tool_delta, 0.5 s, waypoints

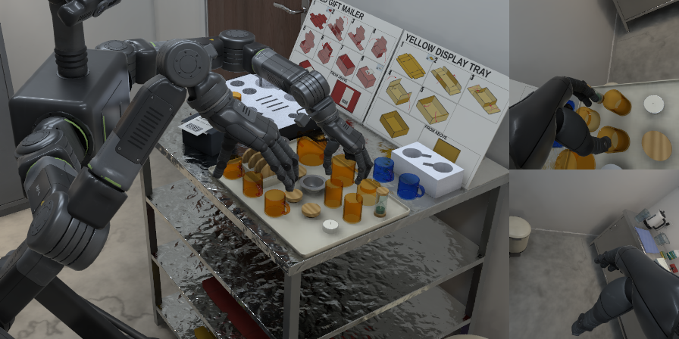R 1 623 975, 0 100 0, 99 0 -13, 96, tips 15 -12 123, 21 106 124, 4 106 125, -13 107 122, -28 104 102. L 218 928 1454, -1 100 0, -91 -1 41, 60, tips 15 -9 124, 24 -84 125, 7 -84 125, -10 -40 66, -21 -39 59. Base. Camera 1036, 0 53 85, 100 0 0

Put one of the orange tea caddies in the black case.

R500500499500501500500 L529463522502499500501t500500500i500500500m500500500r500500500l500500500 B500500499
